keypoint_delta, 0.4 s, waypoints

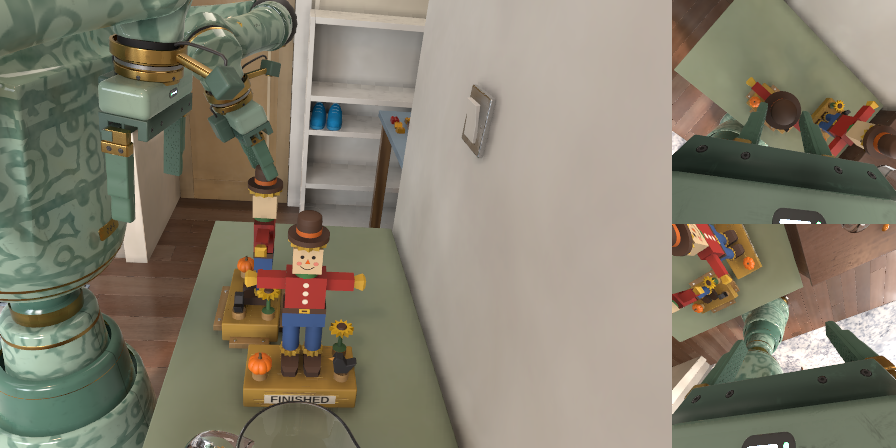R -183 241 500, -9 100 1, -12 0 -99, 110. L -95 325 779, 34 91 22, 54 0 -84, 45. Base. Camera 635, 4 48 88, 100 -8 0

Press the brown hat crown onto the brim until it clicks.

R500500500 L494441488508500488491500515 B500500500
